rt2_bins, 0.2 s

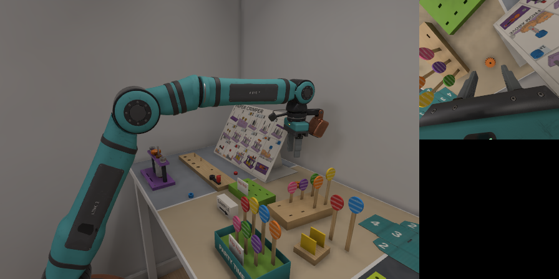R 790 -394 950, 0 0 -100, 70 71 0, 53. Base. Camera -48 -721 1281, 71 63 -31, 66 -75 -4

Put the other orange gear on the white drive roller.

0 135 120 103 129 129 132 133 128 128 128
